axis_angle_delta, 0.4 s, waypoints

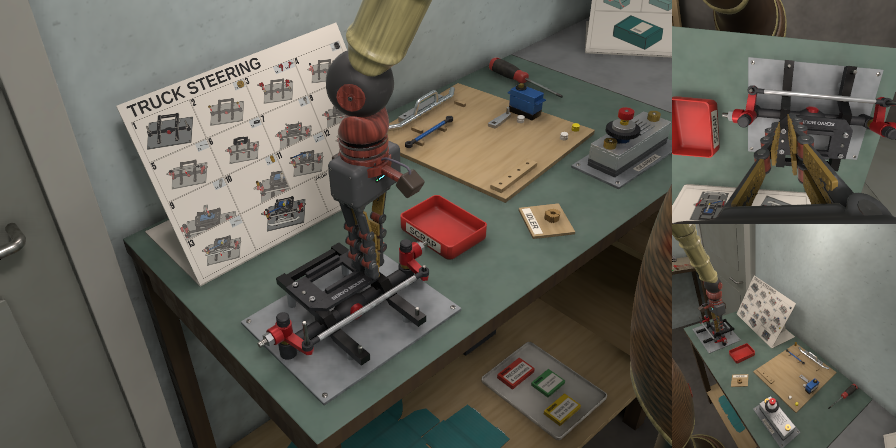R 446 339 958, -1 0 -100, -22 98 0, 13. Base. Camera -200 773 1621, 68 -40 -61, -55 -83 -7

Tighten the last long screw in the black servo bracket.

position: 0.1 -0.3 0.0; rotation: 0.00 0.00 1.00 19.6; gripper: 0.8
base: 0.1 0.0 0.0
